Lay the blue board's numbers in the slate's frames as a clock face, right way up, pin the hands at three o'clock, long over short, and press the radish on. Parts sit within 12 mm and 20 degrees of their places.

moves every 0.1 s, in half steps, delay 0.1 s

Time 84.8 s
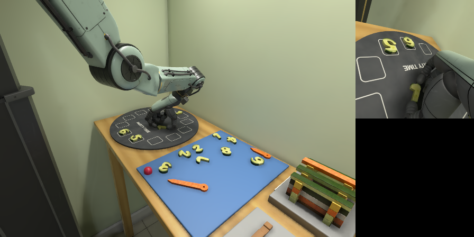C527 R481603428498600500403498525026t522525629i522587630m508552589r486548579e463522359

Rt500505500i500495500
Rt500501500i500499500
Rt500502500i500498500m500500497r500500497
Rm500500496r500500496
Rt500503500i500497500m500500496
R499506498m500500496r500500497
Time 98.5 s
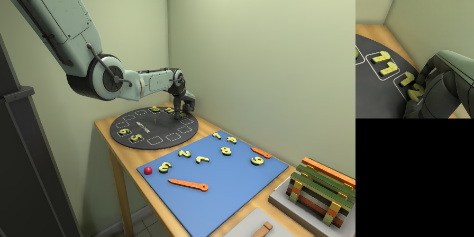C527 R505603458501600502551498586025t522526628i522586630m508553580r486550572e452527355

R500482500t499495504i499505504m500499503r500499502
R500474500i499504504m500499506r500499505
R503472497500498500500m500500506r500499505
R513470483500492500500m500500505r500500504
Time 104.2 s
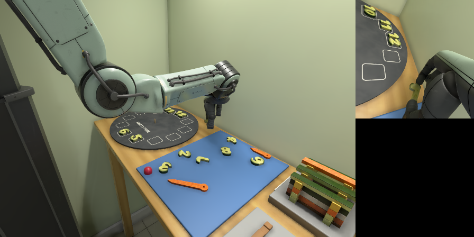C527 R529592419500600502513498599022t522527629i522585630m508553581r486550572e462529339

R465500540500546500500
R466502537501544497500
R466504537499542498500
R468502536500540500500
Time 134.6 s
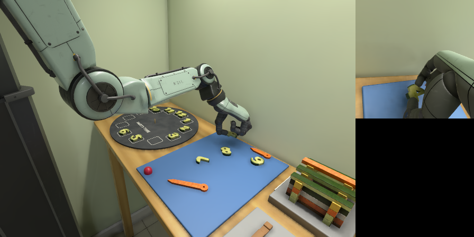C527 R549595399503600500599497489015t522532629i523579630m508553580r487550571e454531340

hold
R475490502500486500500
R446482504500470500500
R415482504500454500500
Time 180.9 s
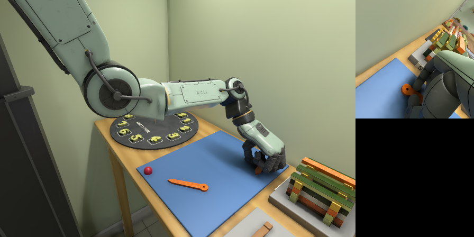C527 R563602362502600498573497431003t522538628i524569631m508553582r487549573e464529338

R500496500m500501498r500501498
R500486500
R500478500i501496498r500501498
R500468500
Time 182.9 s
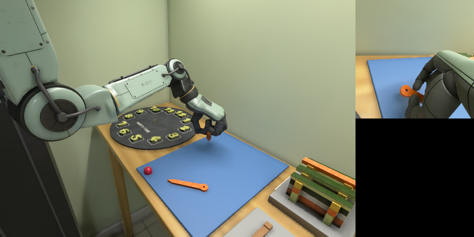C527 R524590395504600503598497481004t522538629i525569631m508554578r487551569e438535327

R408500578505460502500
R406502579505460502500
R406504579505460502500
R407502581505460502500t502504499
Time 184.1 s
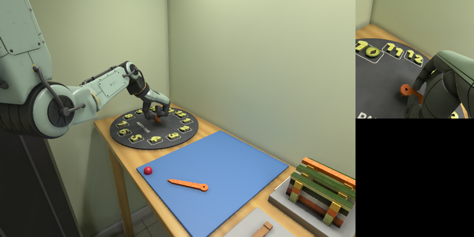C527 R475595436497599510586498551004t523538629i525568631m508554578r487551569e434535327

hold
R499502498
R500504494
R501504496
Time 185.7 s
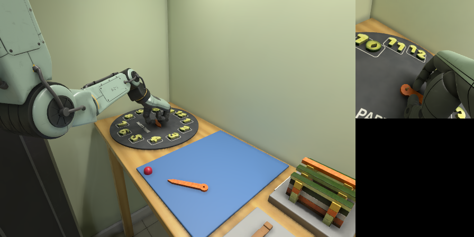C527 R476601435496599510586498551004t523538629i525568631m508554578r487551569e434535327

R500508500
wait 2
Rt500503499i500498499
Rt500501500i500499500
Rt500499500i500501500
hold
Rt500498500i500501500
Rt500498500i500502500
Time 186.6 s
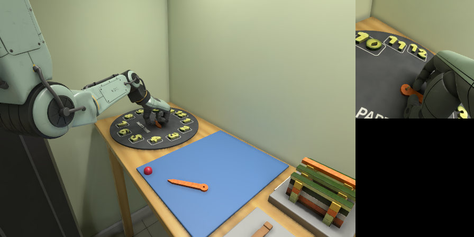C527 R476602435496599510586498550005t523537629i525569631m508554578r487551569e434535327

Rt500496500i500504500
Rt500494500i499509500m500499504r500499504
Rt499492500i498511500m500499507r500499506
Rt499492501i498510499m500499508r500498507
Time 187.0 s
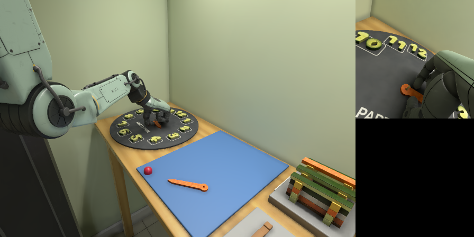C527 R476602435496599510586498550013t523532629i524576631m508553581r487550571e434535327

Rt499496500m500500506r500499506
Rt500500499i500503500m500500504
Rr500500503
R500498500t500501500
R500494500
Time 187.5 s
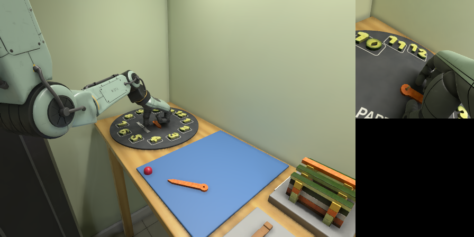C527 R476602435496599511586498550022t522528628i523584630m508552589r487548579e434535327

R500488500m500500501
R499482498
R499478498
R501474497
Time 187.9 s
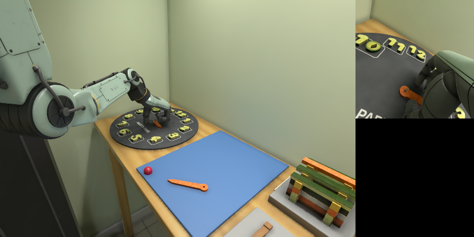C527 R476600436496599511586498550021t522528629i523584631m508552589r487548580e434535327

R507472478500512500500
R515472457497526499500
R525478426496544499500
R534482402496560499500
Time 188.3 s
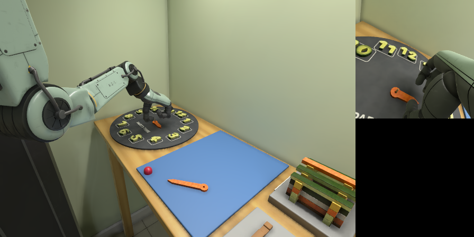C527 R477593431497599510591498542021t522528629i523584631m508552590r487548580e433536324

R540490389496566499500
R540496389496568499500
R540500389494570500500
R541500391494568500500
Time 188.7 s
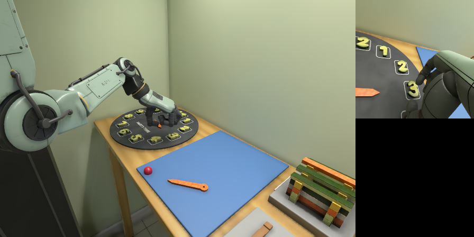C527 R486591408502600509600499496021t522528629i523584631m508552590r487548580e432536317

R540502389494568500500
R542502388492568501500
R542500388492568503500
R540502389494570502500
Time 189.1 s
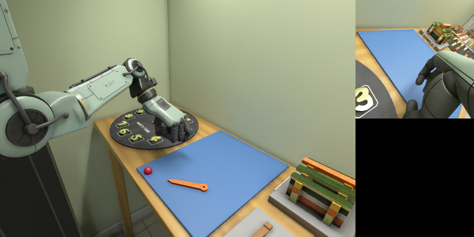C527 R495591383504600504585499447021t522528629i523584631m508552590r487548580e430536314

R540504389494570502500
R541506391494568502500
R540514400494562502500
R535520412496554501500
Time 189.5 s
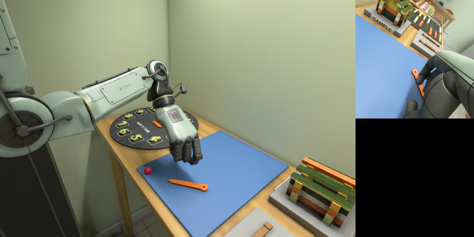C527 R502591362502600501553499415021t522528629i523585631m508552590r487548580e430536316

R525522437496538501500
R514518461496522501500
R507510483498512501500
hold
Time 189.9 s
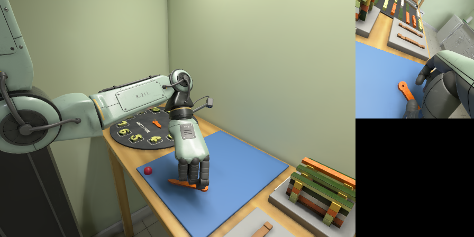C527 R509595344500600498519498402021t522528629i523585631m508552590r487548580e432536320

hold
R499518498
R499534498
R499532498
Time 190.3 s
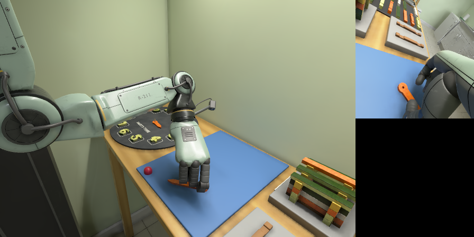C527 R509597344500600498517498401021t522528629i523585631m508552590r487548580e433536320

R500520500499500498500
R500510500
R498502501500500500500
hold
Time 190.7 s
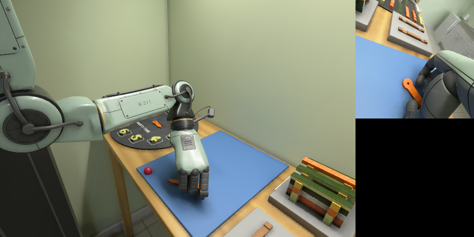C527 R509603343501600498517497401021t522528629i523585631m508552590r487548580e433536320

R500500500
Rt500502500i500498500
Rt500505500i500495500
R500498500i500495500
Ri501495500
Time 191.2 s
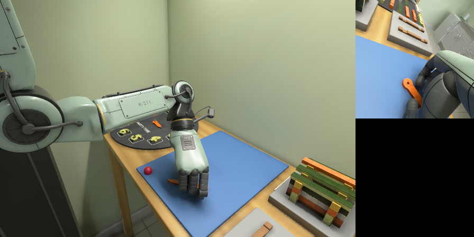C527 R509603343500600498517498401017t522531629i523581631m508552590r487548580e433536320

R500500500t500502500i501495500
Ri501495500
Rt500502500i500495500
Rt500503500i500495500
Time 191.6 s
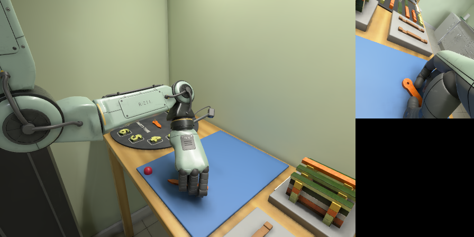C527 R509602343500600498517498401011t522534629i524576631m508552590r487548580e433536320

Rt500504500i500495500
Rt500504500i501495500
Rt500500499i500499499
Rt500501498i500498498m500500497r500500498
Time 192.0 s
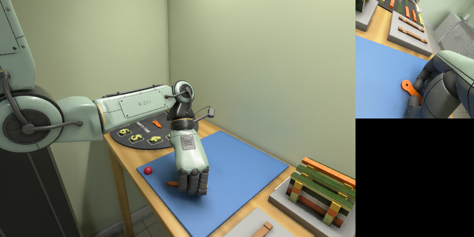C527 R509602343501600498517498401005t522537630i524570631m508552590r487548580e433536320

Rt500502498m500499496r500500496
Rt500503499i500497499
Rt500503499m500500496r500500496
Rt500503499i500497499m500500496r500500497
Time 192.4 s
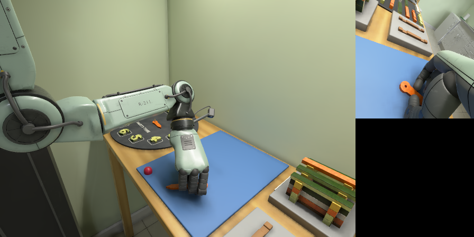C527 R509602343501600498517498401003t522538628i525569629m508552586r487548576e433536320

Rm500500496r500500497
Rt500504499m500500496r500501497
R500502500r500501497
Rm500501497
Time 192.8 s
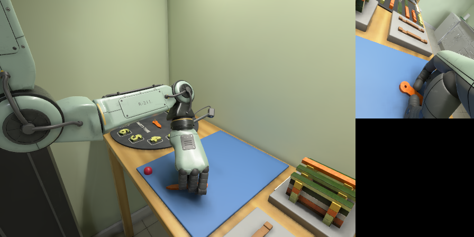C527 R509602343501600498517498401003t522538628i525569630m508552580r487549572e433536320

Rr500501498
hold
hold
R500498500
R500494500
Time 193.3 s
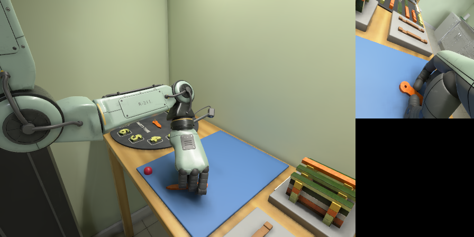C527 R509602343501600498517498401004t522538628i525569630m508553578r487550569e433536320

R500488500
R500478500t501504499i500496500r500501500
R500468500
R500466500
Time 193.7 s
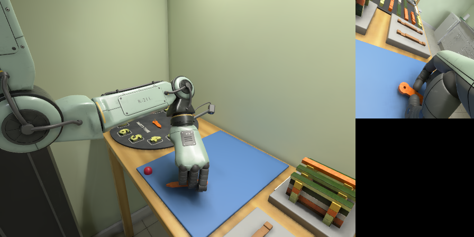C527 R509598344501600498517498401003t522539629i524568631m508553578r487551569e433536320

R500478500
hold
hold
R495490521500480500500i501496497m500501500
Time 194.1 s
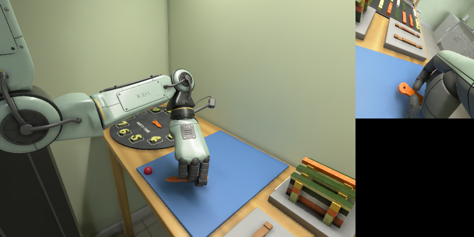C527 R509595343500600498517498401003t522538629i524568631m508553578r487551569e433536320

R488480544500456500500
R478480567500432500500
R472486584500414500500
R469494593500406500500
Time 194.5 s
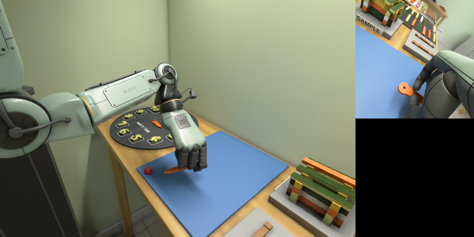C527 R505591355501600497554497416004t522538629i525568630m508554578r487551569e429536316

R469498595503404501500
R471500595503404501500
R471500593503404501500
R471500588503408501500
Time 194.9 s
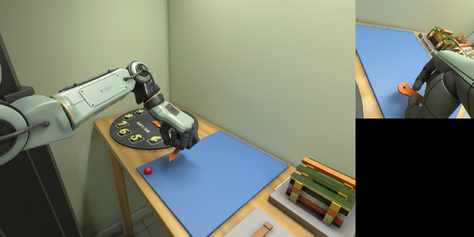C527 R499591376502600498596497473004t522538629i525568630m508554578r487551569e425535307

R474500583504414501500
R476498578504422501500
R479498569503430501500
R482500563503434501500
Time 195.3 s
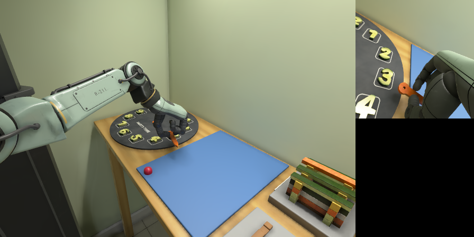C527 R493590393503600499594498535004t522538629i525568630m508554578r487551569e424534303

R481500562504438501500
R483500561503440501500
R482500559503440501500
R485500560503440503500
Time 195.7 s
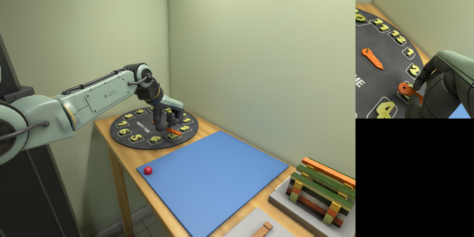C527 R489591407502600500567498574004t522538629i525568630m508554578r487551569e425535307

R485500560503440503500
R484500558501442502500
R483500561501440502500
R480502566501434502500
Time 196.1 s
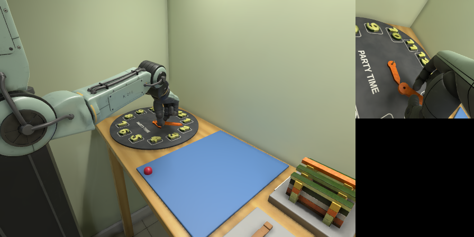C527 R485591420501600501528499596004t522538629i525568630m508554578r487551569e430536317

R482502570501430502500
R480506572501428504500
R481510574501426504500
R484512563501436502500
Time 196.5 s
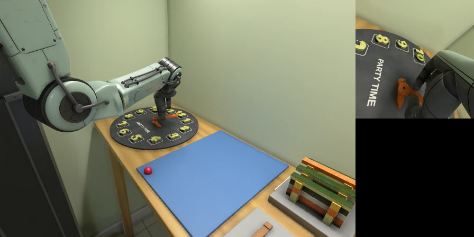C527 R480592435500600501474499597004t522538629i525568630m508554578r487551569e442534333

R488510544501456502500
R491508524501476504500
R497502510503490501500
hold
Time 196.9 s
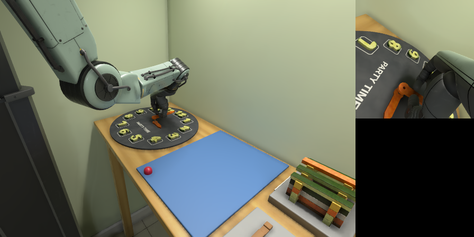C527 R477595444499600501447498585004t522538629i525568630m508554578r487551569e451530348

hold
hold
R499502498
R499504498
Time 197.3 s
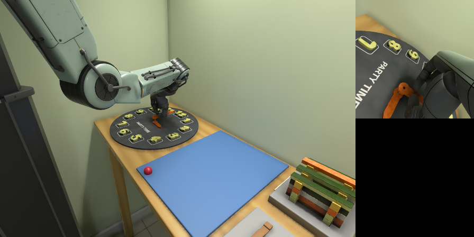C527 R477594444499600502447498585004t522538629i525568630m508554578r487551569e451530348

R499506498
R500506500
R501506502
R501506502
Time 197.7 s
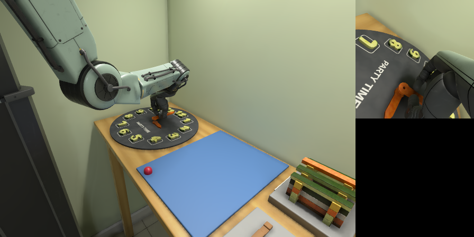C527 R477596444499600502447498585004t522538629i525568630m508554578r487551569e451530348

R500508500
R499510498
R499510498t501505497i500497499
R500510500
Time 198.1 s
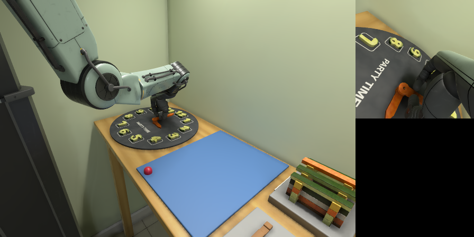C527 R477598444499600502447498585004t522538629i525568630m508554578r487551569e452530348

R498510501
R498508501
hold
hold
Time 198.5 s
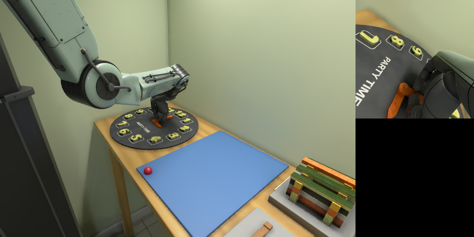C527 R477600444499600502447498585003t522539628i524568631m508554578r487551569e452529349

hold
Rt501502499i501498499
Rt500499500i500499500
Ri500501500
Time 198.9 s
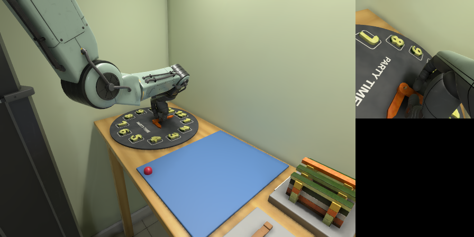C527 R477600444499600502447498585003t522539628i525568631m508554578r487551569e452529349

Rt500499500
Rt500498500i500503500m500500501r500500501
Rt500495500i499507499m500499506r500498505
Rt500492501i499510499m500499508r500498507
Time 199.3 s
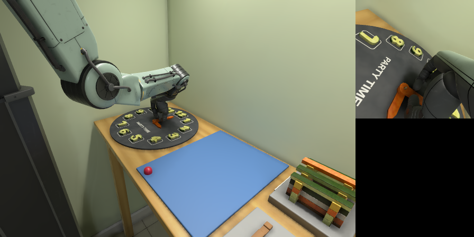C527 R477600444499600502447498585006t522537628i524571631m508554579r487551570e452529349

Rt500491502i499511500m500500507r500498507
Rt500493500i499508500m500500505r500499505
Rt500498499
Rt500501499m499500502
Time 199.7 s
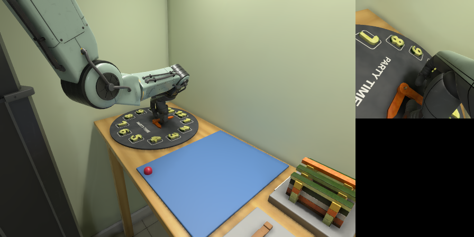C527 R477600444499600502447498585022t522527629i523583630m508553588r487548578e452529349

Rr500500501
R500498500m500500501
R500496500
R499492498
R499486498
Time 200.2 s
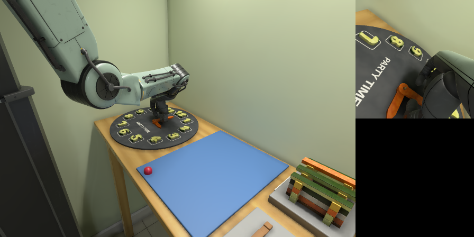C527 R477599444499600502447498585020t522529628i523584630m508553590r487548580e452530349

R500478500
R500474500
R499476485498510501500
R500480462498530501500
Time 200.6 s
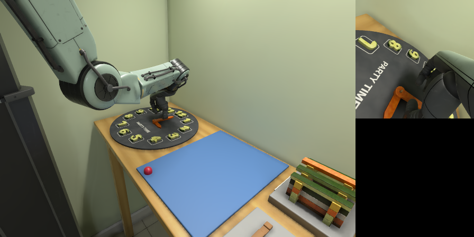C527 R477595444499600502447498585020t522529628i523584630m508553590r487548580e451530348

R499484441500548500500
R496490427502556499500
R496494421500562500500
R499496422500562500500
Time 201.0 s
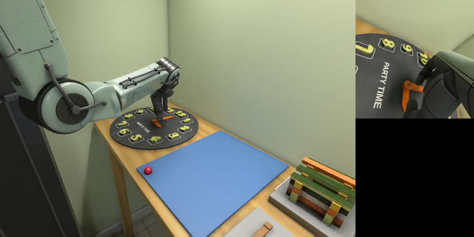C527 R477591430500600502482498598020t522529628i523584630m508553590r487548580e441535332

R498498427500560500500
R498500427499560498500
R498500427499558498500
R497500431499556498500
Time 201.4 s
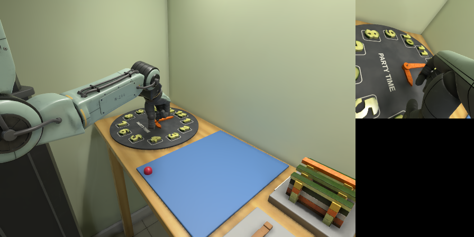C527 R476591414500600502528498596020t522529628i523584630m508553590r487548580e427535312

R497502436499552498500
R498502437498550501500
R498502437498552501500
R498502437499552498500
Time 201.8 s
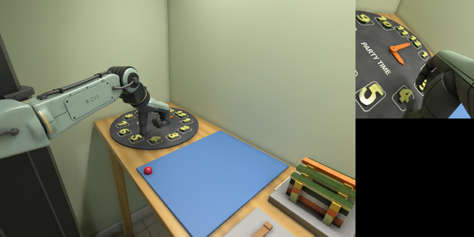C527 R476591399500600502564498577020t522529628i523584630m508553590r487548580e420532297

R499502437499552498500
R499502437497552499500
R498502433497554499500
R499504429497556499500
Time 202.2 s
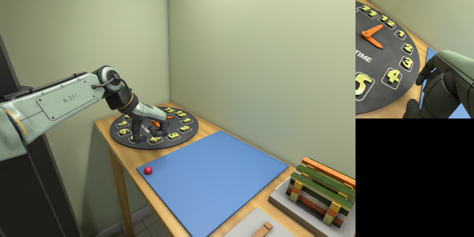C527 R475591385502600501589498546020t522529628i523584630m508553590r487548580e420529287

R498504427497560499500
R498510420498566501500
R497518412498572501500
R497524425497560499500
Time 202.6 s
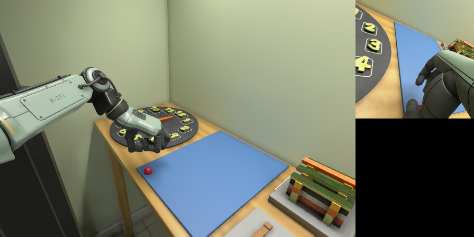C527 R475592368502600501600498500020t522529628i523584630m508553590r487548580e422527280

R500522449497540499500
R500516475498522501500
hold
hold
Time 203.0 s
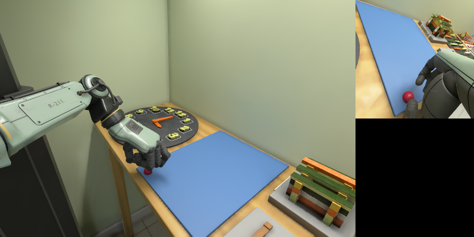C527 R475596358502600500596498474020t522529628i523584630m508553590r487548580e423527279

R500500500
hold
R499514498498498501500
R500532500498494501500
R500536500500494500500
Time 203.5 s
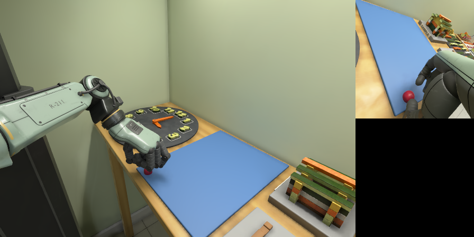C527 R475596358502600500597498474020t522529628i523584630m508553590r487548580e423527280

R500528500500496500500
R500516500
R500506500
hold
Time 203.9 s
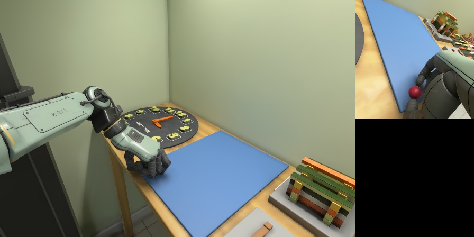C527 R475603358502600499597498477020t522529628i523583630m508553590r487548580e423527280

Ri500501501
Ri500500501
R500504500t500504501i500497501
R500506500i500496501
Rt500504500i500495500
R500504500t500503500i500495500
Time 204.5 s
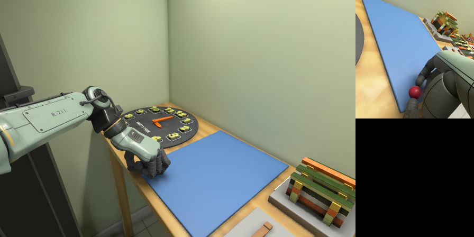C527 R475603358502600499597498477017t522531629i523582630m508553590r487548580e423527280

Ri500495500
Rt500502500
Rt500503501i500496501
Ri500496501
